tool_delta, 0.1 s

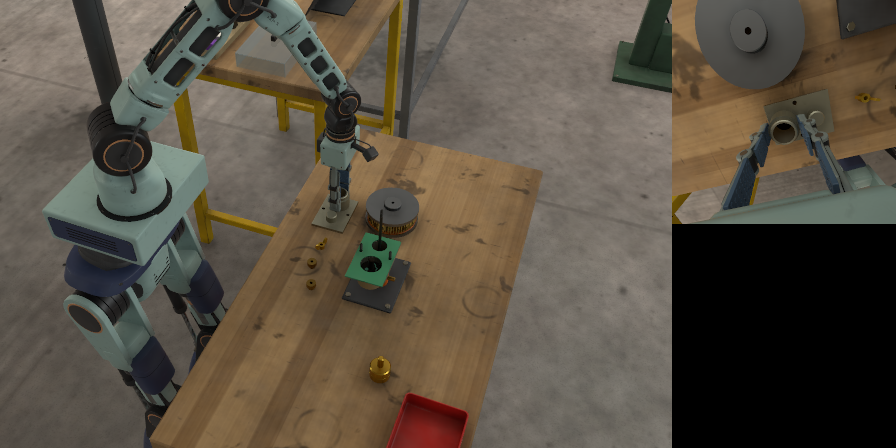R 11 1148 1226, 0 100 0, -36 0 -93, 47. Base. Camera 1185, 0 71 70, 100 0 0

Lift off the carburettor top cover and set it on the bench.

R500500500500500500511 B500500500
